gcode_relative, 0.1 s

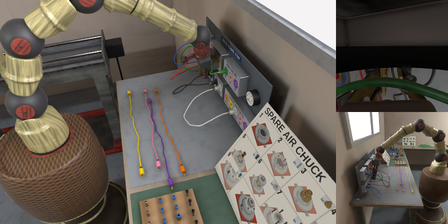R 756 55 858, 30 37 -88, -16 -89 -43, 14. Base. Camera 255 -802 1506, 24 71 -66, 91 -40 -9

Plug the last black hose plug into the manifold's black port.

G91 G1 X0.2 Y-0.4 Z-0.7 A1.1 B-0.4 C-0.1 S0.0
